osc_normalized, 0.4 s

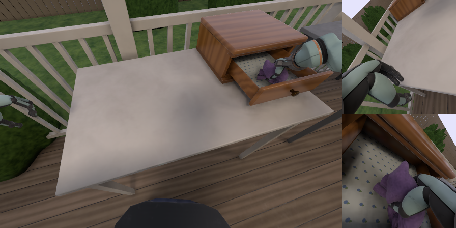R 680 -415 854, 0 1 -100, 98 -21 0, 3, tips 17 32 102, 17 53 103, 2 41 107. L 400 450 915, 0 0 -100, -92 40 0, 28, tips 13 -19 104, 17 -60 105, 4 -60 105. Base. Head 2 41. Camera 208 3 1243, 56 3 -83, 4 -100 -1

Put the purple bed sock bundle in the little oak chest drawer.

[0.027, -0.076, -0.022, 0.000, 0.000, 0.000, -0.26, -0.016, -0.285, 0.070, 0.006, 0.201, 0.023, -0.015, 0.303, 0.054, 0.000, 0.000, 0.000, 0.000, 0.000, 0.000, 0.28, 0.000, 0.000, 0.000, 0.000, 0.000, 0.000, 0.000, 0.000, 0.000, 0.000, 0.000, 0.000, 0.000, 0.000]
